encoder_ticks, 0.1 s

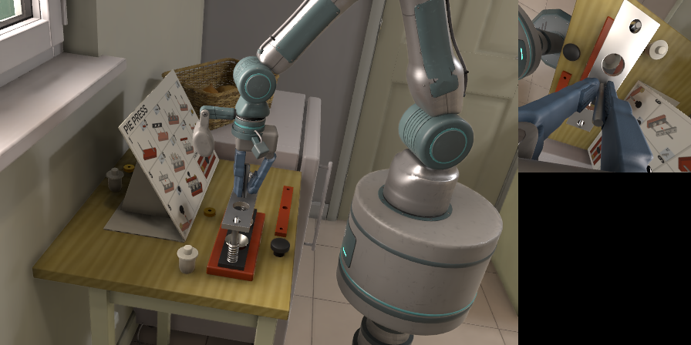R joints -17 17 125 -1 38 97, 432 123 152, 0 -1 -100, 98 19 0, 11. Torso joints 170. Base. Camera 348 1070 710, 5 -88 -47, -99 -11 11
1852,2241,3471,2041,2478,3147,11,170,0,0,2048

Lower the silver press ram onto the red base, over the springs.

1853,2267,3477,2041,2448,3146,0,170,0,0,2048
